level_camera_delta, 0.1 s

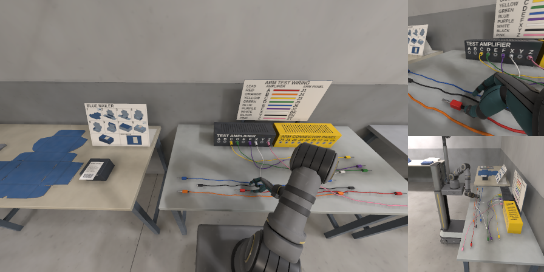R 252 720 349, -71 70 2, 2 -1 100, 14, tips 12 20 105, 13 58 105, 6 36 62. Base. Camera 761, 0 70 71, 100 0 0

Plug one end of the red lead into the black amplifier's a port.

R475515500499500499501t500500500i500500500m500500500 B500500500
